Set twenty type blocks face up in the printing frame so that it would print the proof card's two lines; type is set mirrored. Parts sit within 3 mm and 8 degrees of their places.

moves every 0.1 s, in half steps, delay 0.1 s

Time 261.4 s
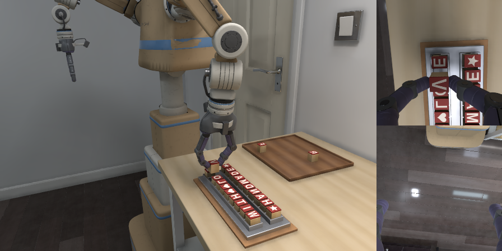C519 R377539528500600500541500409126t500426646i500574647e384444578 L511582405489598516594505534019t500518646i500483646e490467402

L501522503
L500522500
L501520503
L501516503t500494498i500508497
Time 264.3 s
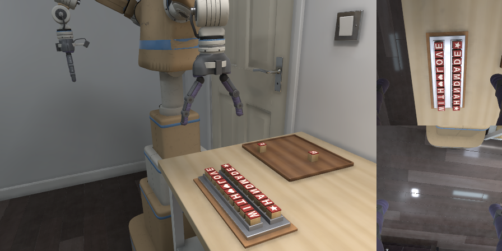C519 R377539528500600500541500409126t500426646i500574647e384444578 L511550405500600500594500534126t500575646i500426646e473443416

hold
hold
hold
hold
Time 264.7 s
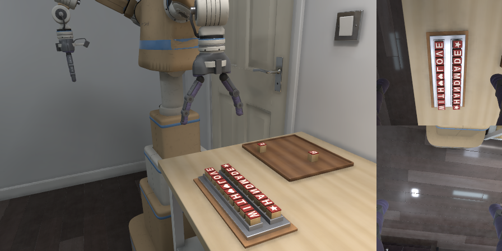C519 R377539528500600500541500409126t500426646i500574647e384444578 L511550405500600500594500534126t500575646i500426646e473443416

hold
hold
hold
hold
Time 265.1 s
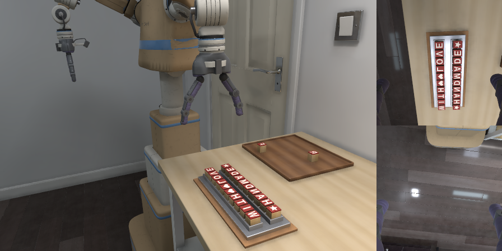C519 R377539528500600500541500409126t500426646i500574647e384444578 L511550405500600500594500534126t500575646i500426646e473443416

done
